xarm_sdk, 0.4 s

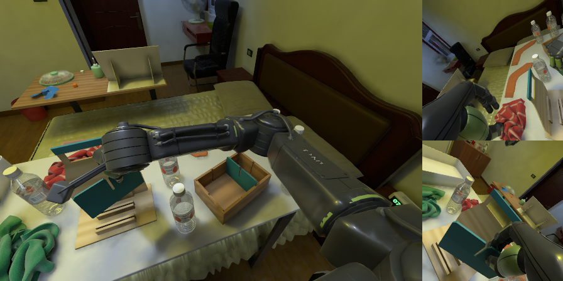R 443 105 1049, 13 6 -99, 87 48 14, 0, tips 15 41 124, 23 54 125, 6 53 126, -10 42 56, -22 42 51. L 563 342 1218, 9 -9 -99, -62 78 -13, 23, tips 15 -28 124, 24 -65 126, 6 -66 126, -10 -41 66, -22 -39 59. Base. Camera 102 -26 1434, 69 -25 -68, -34 -94 0
right.set_servo_cartesian([442.6, 104.8, 1048.7, 172.0, 0.6, 118.8])
right.set_gripper_position(0)
right.move_thumb(15.1, 41.2, 123.9)
right.move_index(23.3, 53.7, 125.1)
right.move_middle(6.3, 53.4, 125.8)
right.move_ring(-9.9, 41.9, 56.2)
right.move_little(-21.7, 41.7, 51.0)
left.set_servo_cartesian([562.8, 342.1, 1218.3, -172.7, 0.5, -141.5])
left.set_gripper_position(202)
left.move_thumb(14.9, -28.0, 124.0)
left.move_index(24.0, -65.5, 125.6)
left.move_middle(6.5, -66.3, 125.5)
left.move_ring(-9.7, -40.7, 65.7)
left.move_little(-21.6, -38.9, 59.5)
base.move(0.0, 0.0, 0.0)

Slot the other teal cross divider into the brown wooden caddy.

right.set_servo_cartesian([403.5, 46.0, 1108.4, 172.1, 0.9, 136.0])
right.move_thumb(21.1, 80.3, 100.9)
right.move_index(19.0, 33.8, 115.0)
right.move_middle(3.6, 31.5, 112.6)
right.move_ring(-10.0, 42.1, 56.1)
right.move_little(-21.1, 41.3, 51.3)
left.set_servo_cartesian([562.7, 342.4, 1218.4, -172.7, 0.5, -141.5])
left.set_gripper_position(203)
left.move_thumb(14.9, -27.9, 124.0)
left.move_middle(6.4, -66.4, 125.0)
left.move_ring(-9.8, -40.8, 65.5)
left.move_little(-21.4, -38.8, 59.4)
base.move(0.1, 0.1, 0.0)
